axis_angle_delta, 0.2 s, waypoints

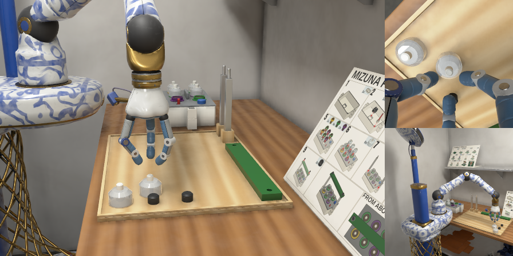R 348 -454 94, 1 -1 -100, 93 37 0, 32, tips 0 -24 146, 21 12 146, -20 12 147. Base. Camera 315 -1283 394, 14 95 -28, 99 -15 0

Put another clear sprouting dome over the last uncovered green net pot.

position: -0.1 0.0 -2.9; rotation: -0.47 0.70 0.55 0.7; gripper: 3.1; thumb: 0.0 0.1 0.0; index: 0.0 0.0 0.0; middle: 0.0 0.0 -0.1
base: 0.0 0.0 0.0
